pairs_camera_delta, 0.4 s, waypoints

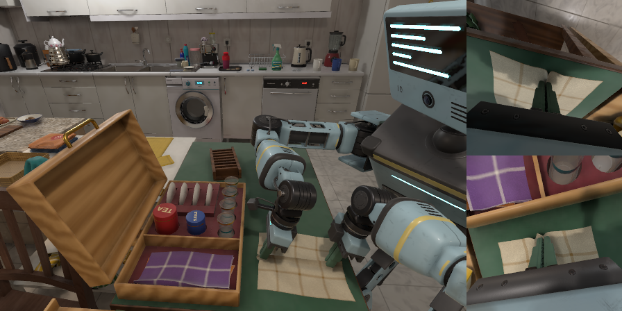R 86 267 712, -31 83 46, 8 -46 88, 2. L 258 279 687, -29 83 48, -8 47 -88, 2. Base. Camera 1386, -1 -89 -46

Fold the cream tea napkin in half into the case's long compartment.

R: position x=+0 y=-35 z=-18 rotation rx=+0.0 ry=-0.1 rz=+0.1 grip=-2 | L: position x=-1 y=-34 z=-19 rotation rx=-0.1 ry=+0.1 rz=-0.1 grip=-2 | base forward=+0 left=+0 turn_left=+0.0
